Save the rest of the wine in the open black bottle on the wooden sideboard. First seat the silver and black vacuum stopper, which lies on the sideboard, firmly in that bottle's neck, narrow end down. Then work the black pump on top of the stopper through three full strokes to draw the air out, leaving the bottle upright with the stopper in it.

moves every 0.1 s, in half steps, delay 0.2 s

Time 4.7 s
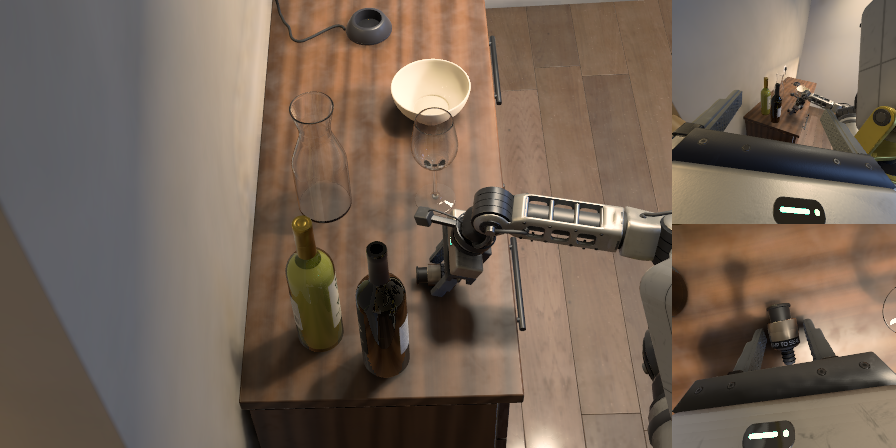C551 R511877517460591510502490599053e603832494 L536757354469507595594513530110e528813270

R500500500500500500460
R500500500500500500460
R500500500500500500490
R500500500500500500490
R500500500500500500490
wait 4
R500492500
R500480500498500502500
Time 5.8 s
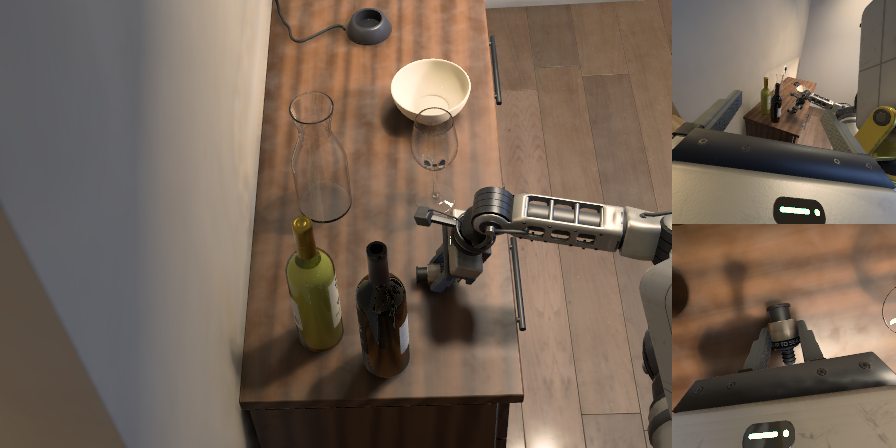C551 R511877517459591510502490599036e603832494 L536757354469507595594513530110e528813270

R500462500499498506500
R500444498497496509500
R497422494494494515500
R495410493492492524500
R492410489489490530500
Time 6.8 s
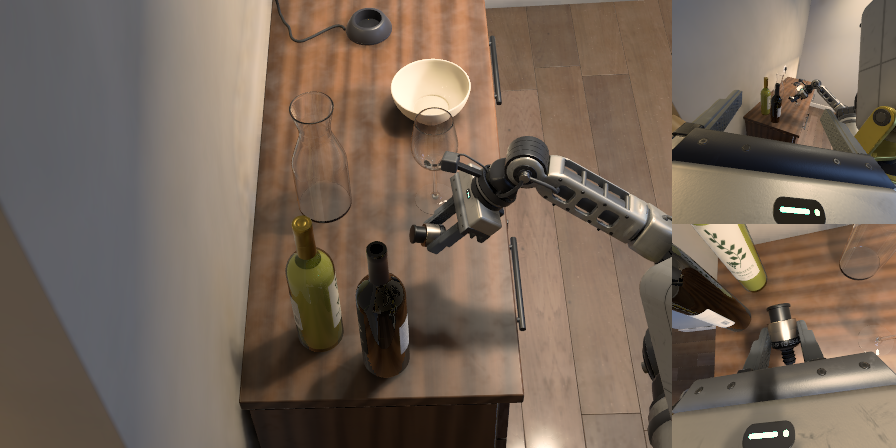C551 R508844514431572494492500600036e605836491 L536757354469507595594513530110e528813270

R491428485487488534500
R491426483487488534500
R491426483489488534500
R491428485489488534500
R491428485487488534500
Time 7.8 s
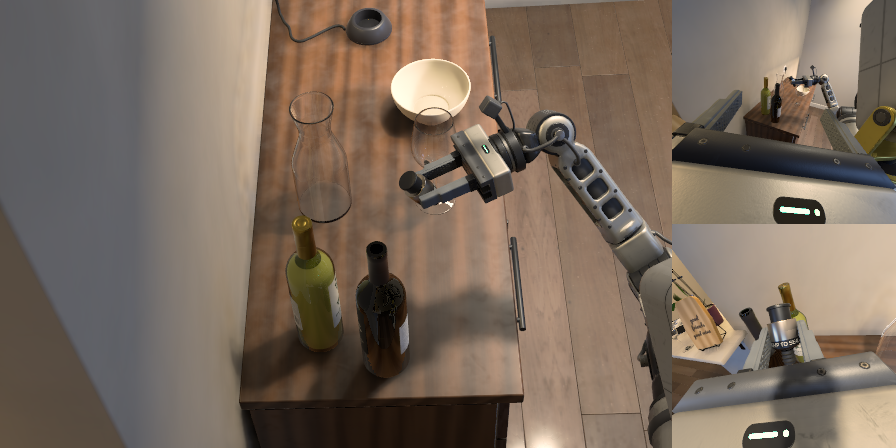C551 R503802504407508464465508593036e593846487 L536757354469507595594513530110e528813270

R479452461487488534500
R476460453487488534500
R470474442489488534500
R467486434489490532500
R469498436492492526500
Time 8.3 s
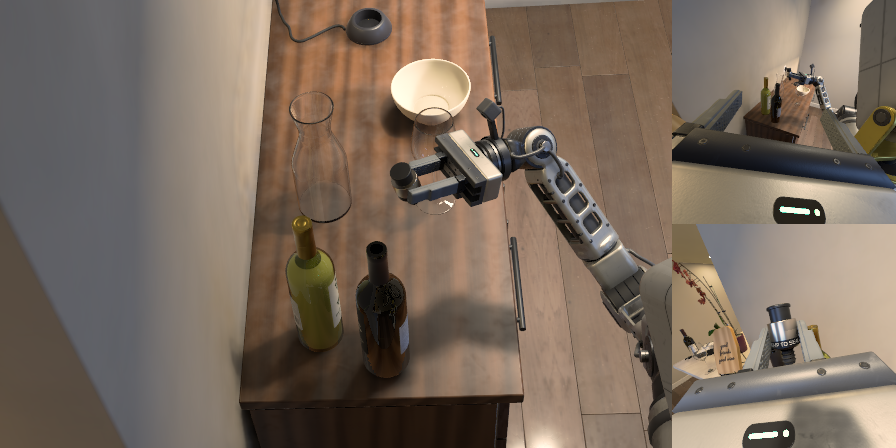C551 R498790495413478455454504588036e585850484 L536757354469507595594513530110e528813270

R473506448495494517500
R482510462496494511500
R488508478497496507500
R496502490
R499500496
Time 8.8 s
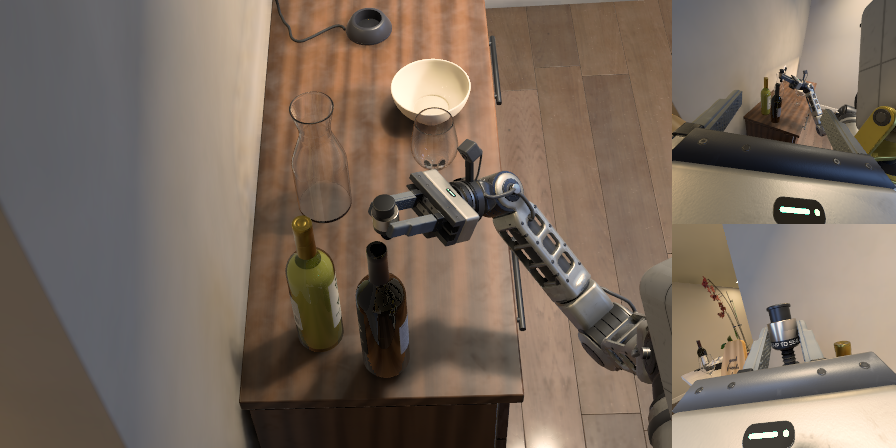C551 R491791481422460452447500585036e576859473 L536757354469507595594513530110e528813270

hold
hold
R494502499
R489504496
R485508492
R483512493
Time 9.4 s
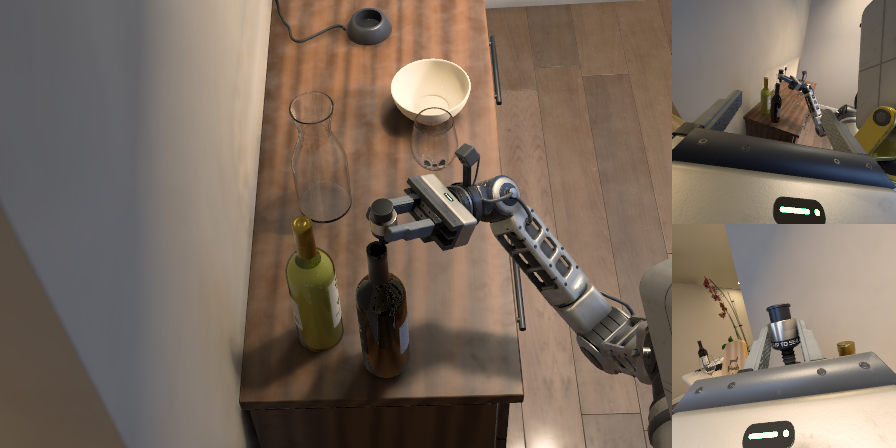C551 R489791480422460452447500585036e575860472 L536757354469507595594513530110e528813270

R489516494
R498518498
R500522500
R500524500
R500522500
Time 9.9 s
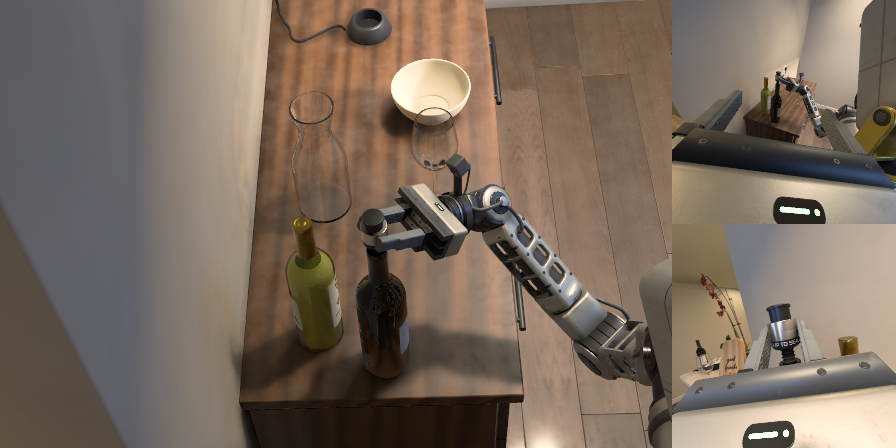C551 R487795478422459452447500585036e574861470 L536757354469507595594513530110e528813270

R500516500
R500508500500500502500
hold
hold
R498510500501500496500
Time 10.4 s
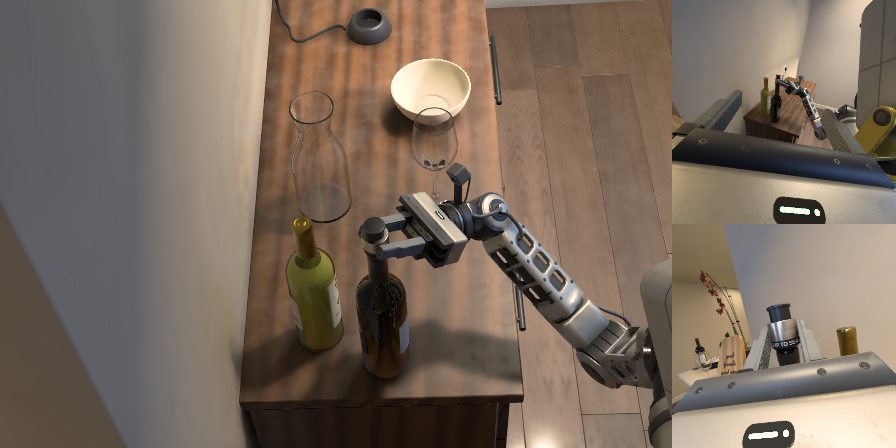C551 R487799479423459452447500585036e575863467 L536757354469507595594513530110e528813270

R498516500
R498524500503500493500
R498528500505500491500
R496532501
R496534501
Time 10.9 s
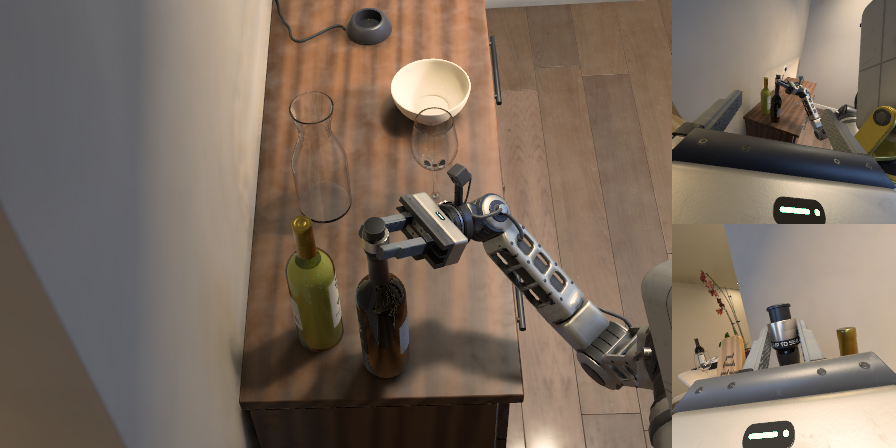C551 R487799478423459452448499585036e575863467 L536757354469507595594513530110e528813270

hold
R496534501504498489500
hold
hold
R496526501503498493500
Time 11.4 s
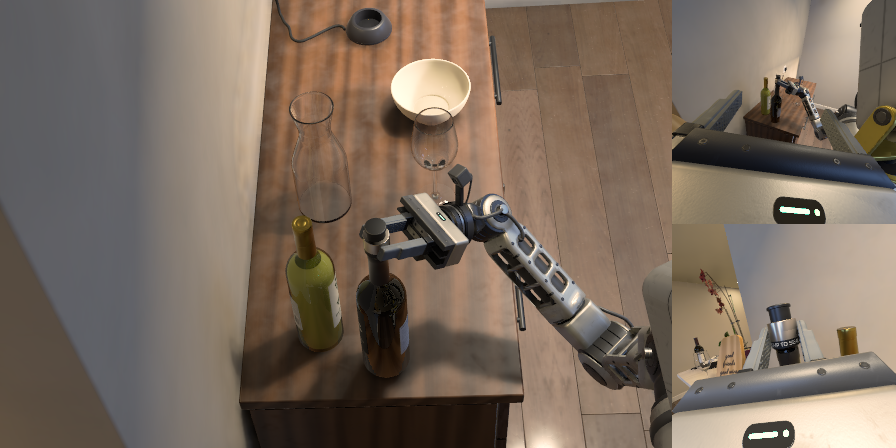C551 R487799478422459452448499585036e576863468 L537757353469506595594513530110e528813270

R496518503501498496500
R496510503499498496500
R498504500500500498500
R498500500498500500500
R498496500
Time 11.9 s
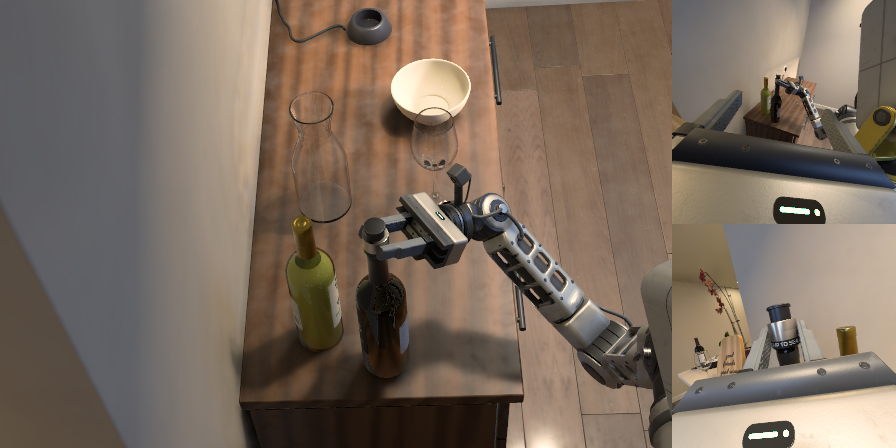C551 R487799479422459452447500585036e575863468 L536757354469507595594513530110e528813270

R500494500498500502500
hold
hold
hold
R500494500498500502518
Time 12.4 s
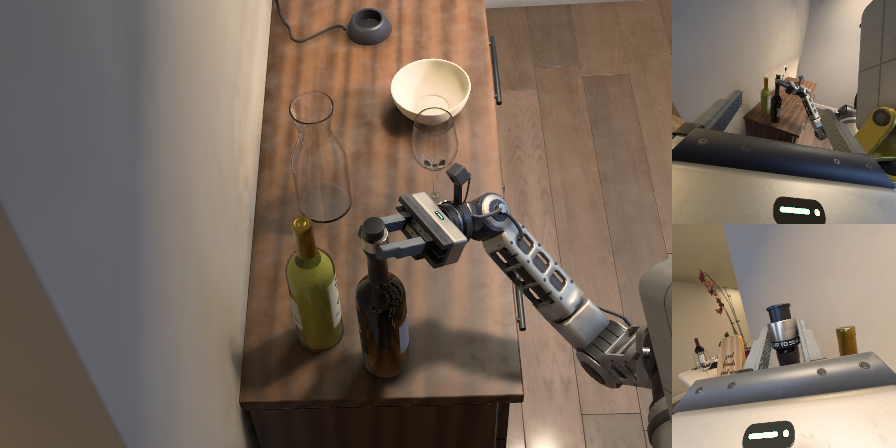C551 R487799479422459452447500585036e575863468 L536757354469507595594513530110e528813270

hold
hold
hold
R500502500502500498500
R500498498505500493500
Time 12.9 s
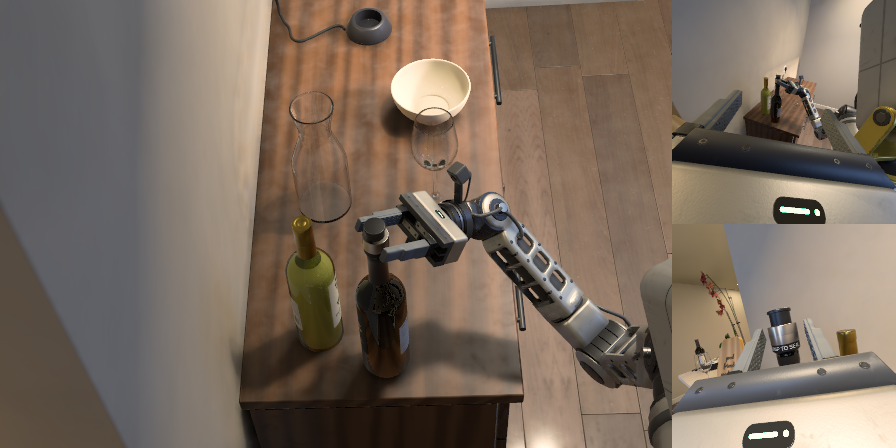C551 R487798479423458452447500585054e575863468 L536757354469507595594513530110e528813270

R500494498510500484500
R498488498514500475500
R498484500518500471500
R498482498521500468500
R500484498521500468500
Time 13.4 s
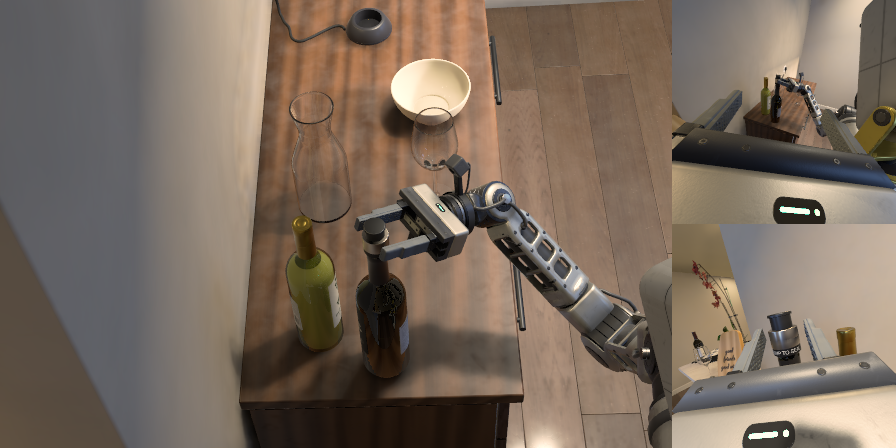C551 R487797478419470450447500585054e578858475 L536757354469507595594513530110e528813270

R500484500521500468500
R500482500521500466500
R500482500519500467500
R502484500519500468500
R502484502521500468500
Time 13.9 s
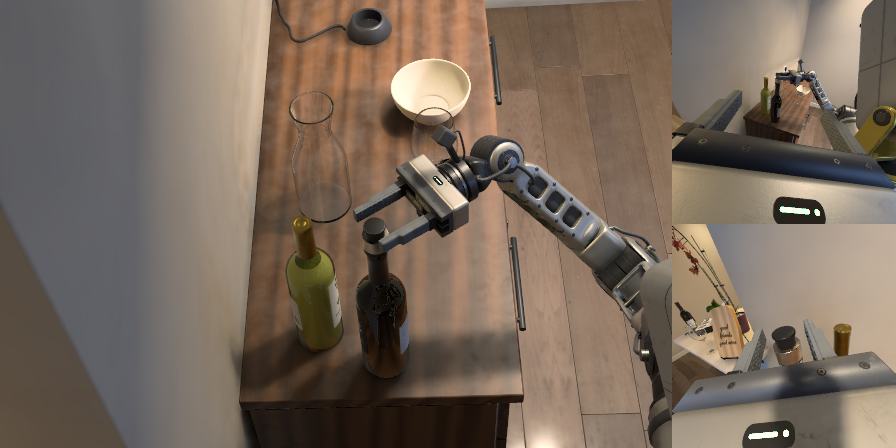C551 R486792478415506447447500585054e582839492 L536757354469507595594513530110e528813270

R502486502521500468460
R502492500521500468460
R500498500521500468467
R500500500521500468500
R500500500519500467500
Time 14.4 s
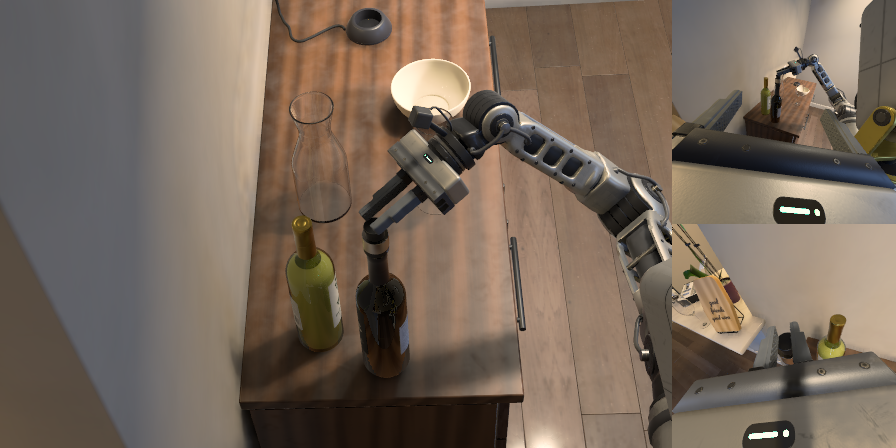C551 R487788478424544453447500585000e583809503 L536757354469507595594513530110e528813270

R500500500519500468500
R500502500521500468500
R500502500521500468500
R500502500516500473500
R500504500511500482500
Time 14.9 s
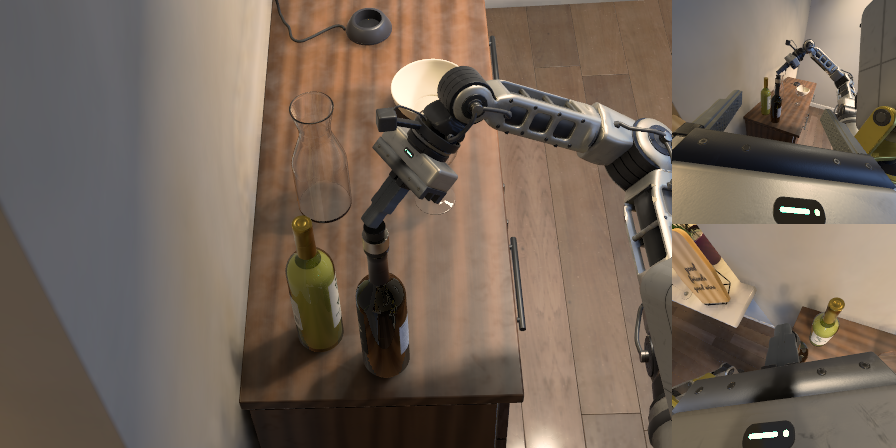C551 R487788478440570462447500585000e582786502 L536757354469507595594513530110e528813270

R500508502507500491500
R500512500
R500510500
hold
R500506500
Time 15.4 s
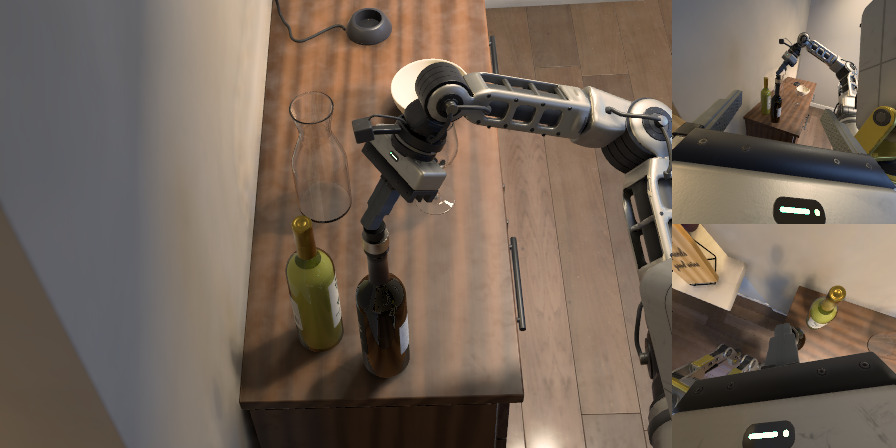C551 R487790478451582470447500585000e579774498 L536757354469507595594513530110e528813270

hold
hold
R500516500
R500528500
R500538500
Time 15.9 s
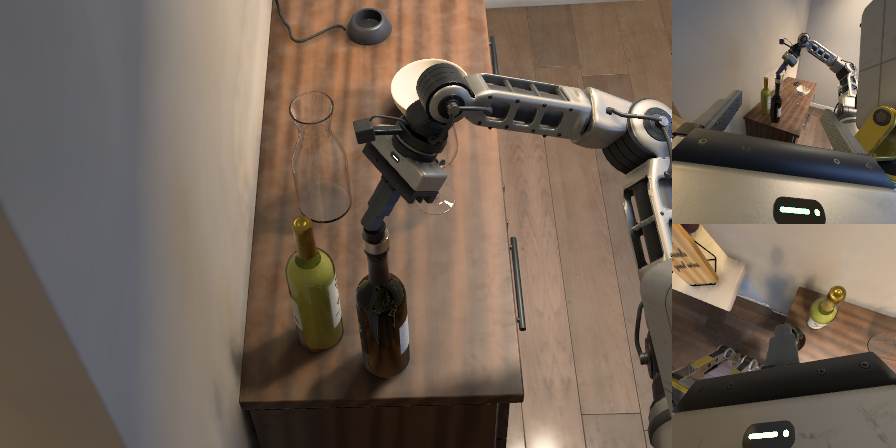C551 R487790478451582470447500585000e580775498 L536757354469507595594513530110e528813270

R500544500
R500544500
R500542500
hold
R498538502
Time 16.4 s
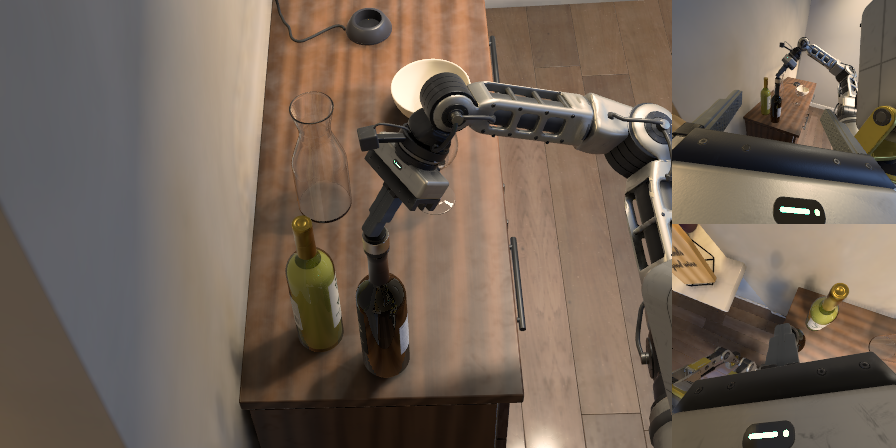C551 R487793478449580470447498585000e581779500 L537757354469507595594513530110e528813270

hold
hold
R500522500
R500506500
R498492500
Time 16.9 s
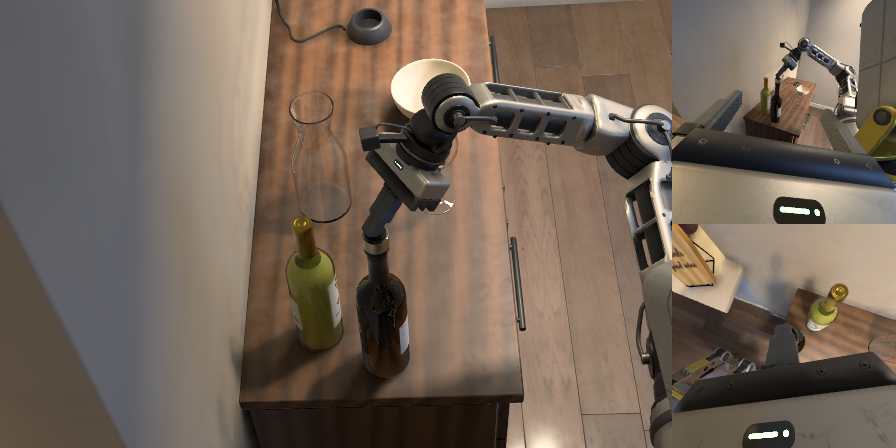C551 R487793478448580470448498585000e581779500 L537757354469506595594513530110e528813270

R500486500
R500490500
R500496500
R500498500
R500506500
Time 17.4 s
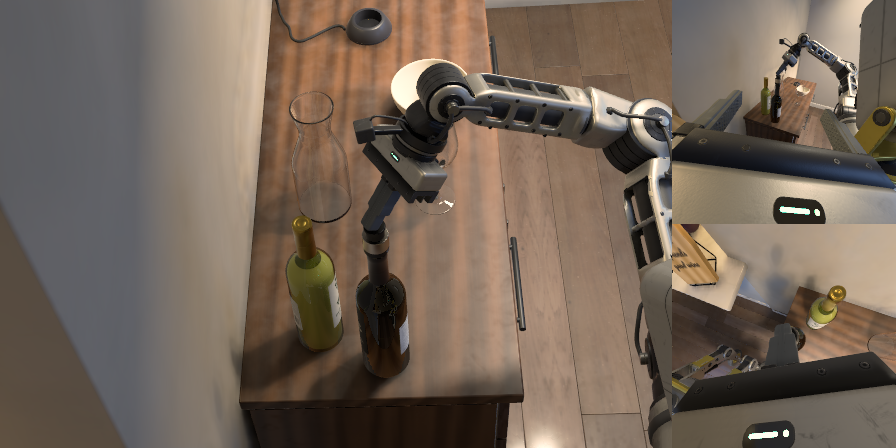C551 R487790478451582470447500585000e580774498 L536757354469507595594513530110e528813270

R500518500
R500526500
R500540500
R500544500
R500542500
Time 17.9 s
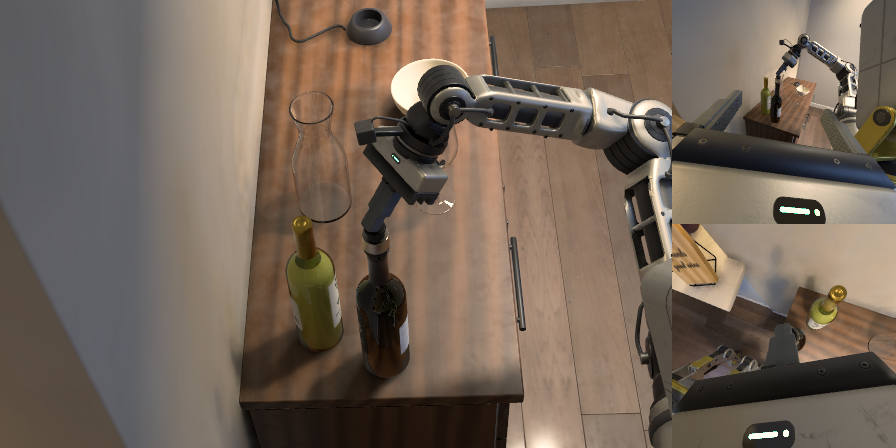C551 R487791478450581470447500585000e580775499 L536757354469507595594513530110e528813270

R498542500
hold
hold
hold
R498522500e490500500
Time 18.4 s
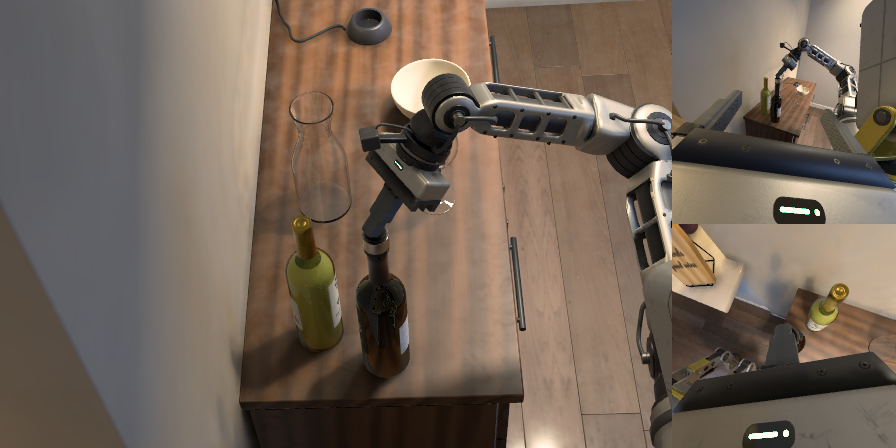C551 R487793478448580470448498585000e581779500 L537757353469506595594513530110e528813270

R498506500
R498492500
R500486500
R500488500
R500494500
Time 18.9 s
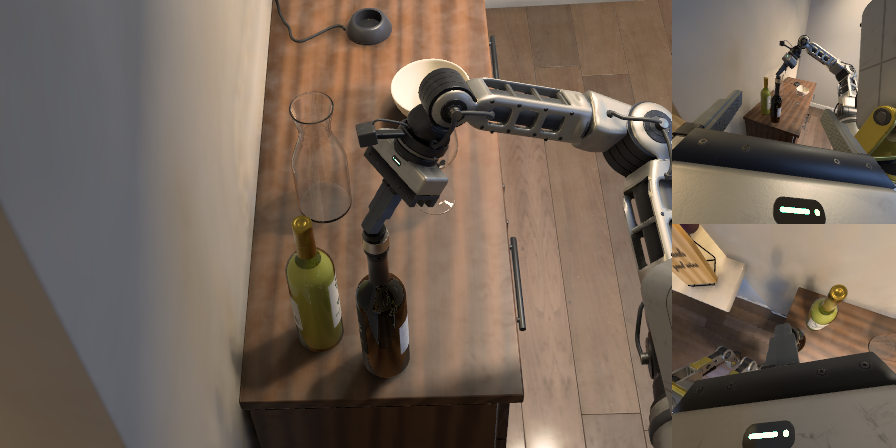C551 R487790478450581469447500585000e580775499 L536757354469507595594513530110e528813270

R500498500
R500508500
R498518500
R500526500
R498538500
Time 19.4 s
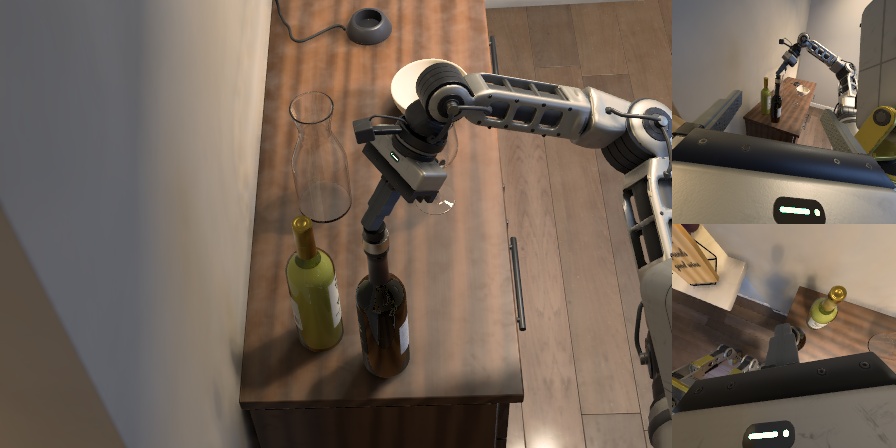C551 R487790478451582469447500585000e580775499 L536757354469507595594513530110e528813270

R498544502
R498542502
R498540500
R498538500
hold
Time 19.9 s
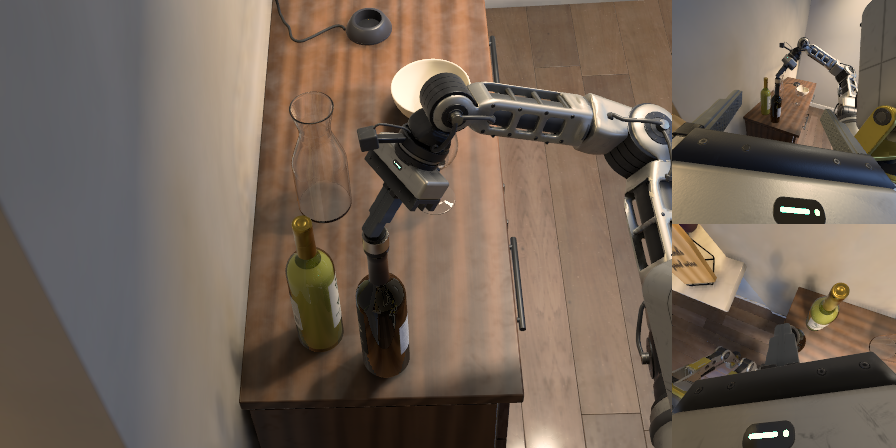C551 R487793478449580470447499585000e580779500 L537757354469506595594513530110e528813270

hold
R498532502
R498524502
R498506500
R500486500501500494540
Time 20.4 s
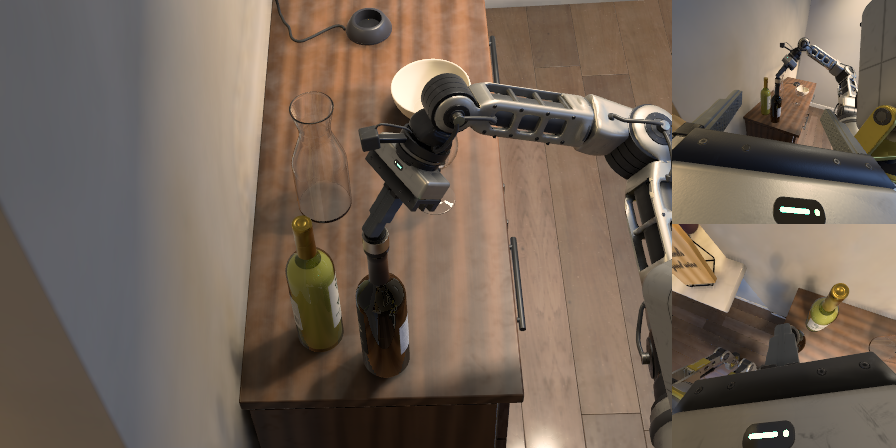C551 R487793478449580469447499585000e581779500 L537757354469507595594513530110e528813270

R502464500501500494540
R509446494501500496540
R537444480500500500540
R563456465500500500540
R571470464500500500530
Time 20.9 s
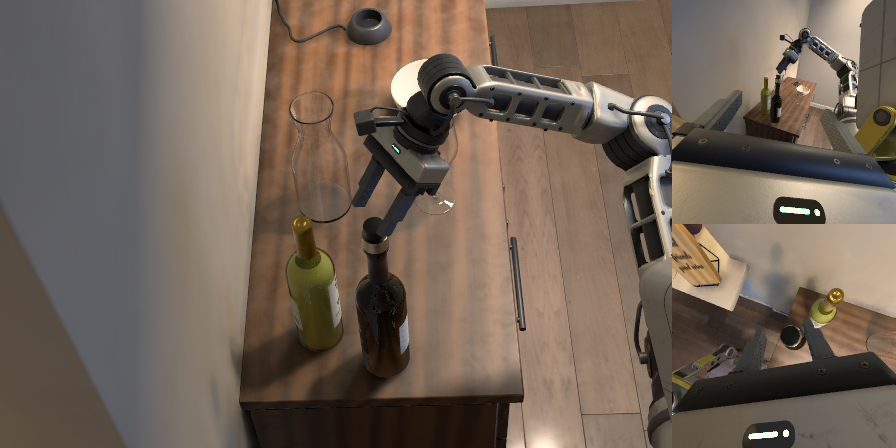C551 R490782476451582470447500585080e581772497 L536757354469507595594513530110e528813270

R565480465
R554488469
R543490477e507522507
R530494485
R517498491
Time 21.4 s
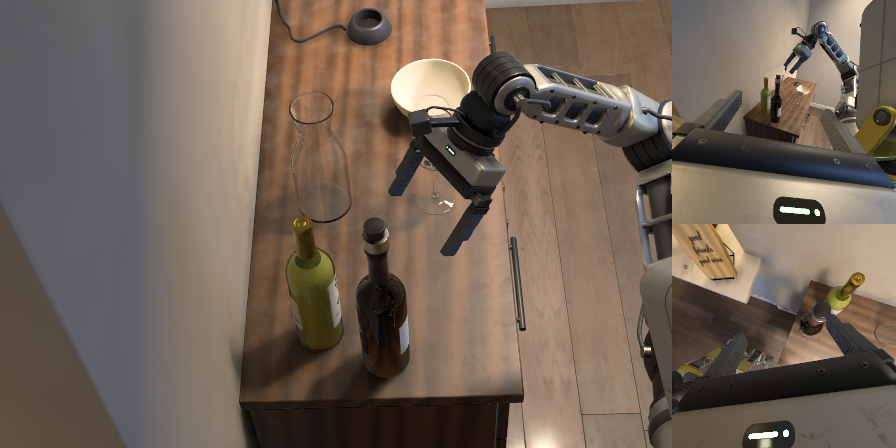C551 R506777468451582470448500585110e587778500 L536757354469507595594513530110e528813270

R507498495
hold
R500500500
hold
hold
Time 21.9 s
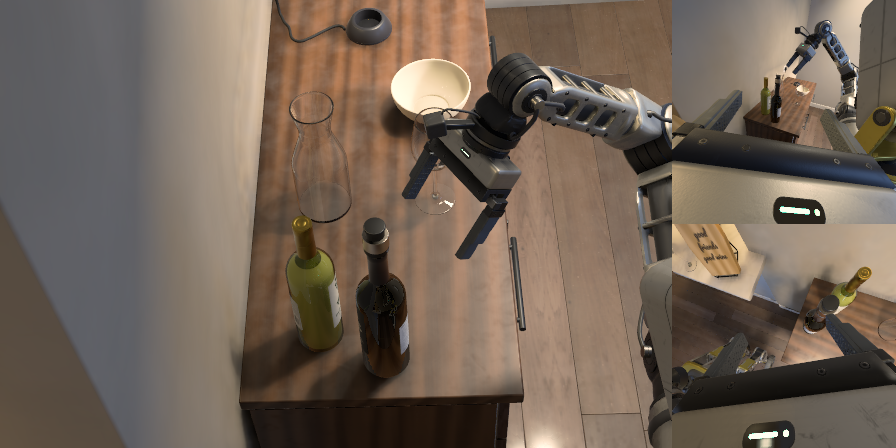C551 R509776466451582470447500585110e587779500 L536757354469507595594513530110e528813270

hold
hold
hold
hold
hold
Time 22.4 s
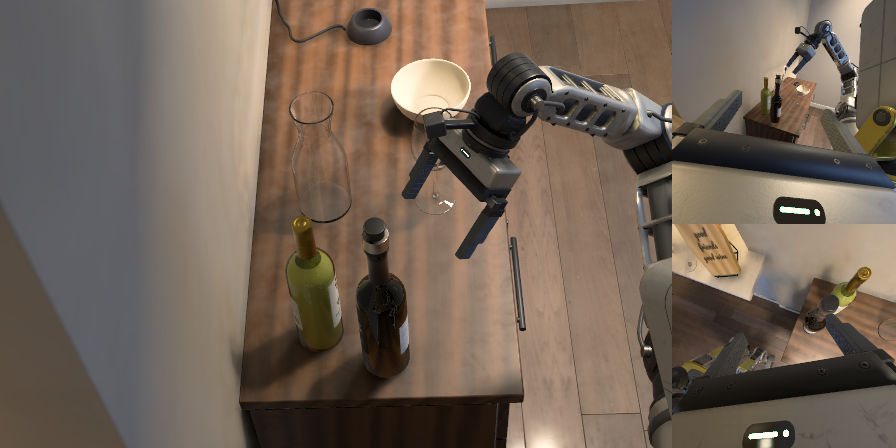C551 R509776466451582470447500585110e587779500 L536757354469507595594513530110e528813270

hold
hold
hold
hold
hold
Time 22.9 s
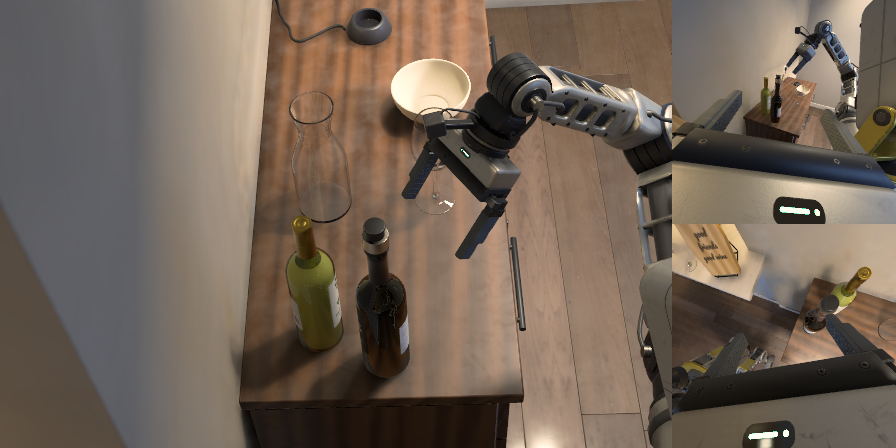C551 R509776466451582470447500585110e587779500 L536757354469507595594513530110e528813270

done
